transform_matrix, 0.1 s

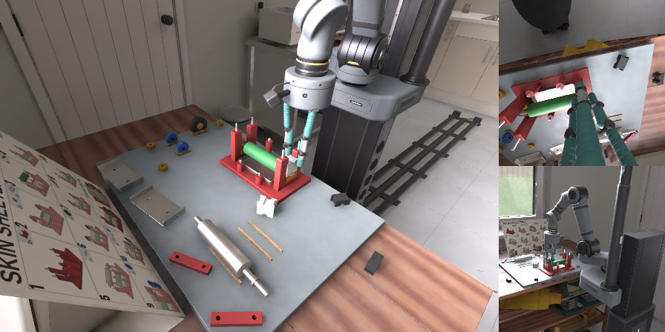R 468 149 101, 1 1 -100, -52 85 0, 28. Base. Camera 914 474 467, -54 -60 -60, -76 65 3
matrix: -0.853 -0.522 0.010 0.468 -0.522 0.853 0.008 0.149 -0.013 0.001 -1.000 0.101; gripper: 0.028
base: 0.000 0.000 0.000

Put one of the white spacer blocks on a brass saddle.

matrix: -0.852 -0.523 0.011 0.468 -0.523 0.852 0.008 0.149 -0.014 0.001 -1.000 0.099; gripper: 0.017
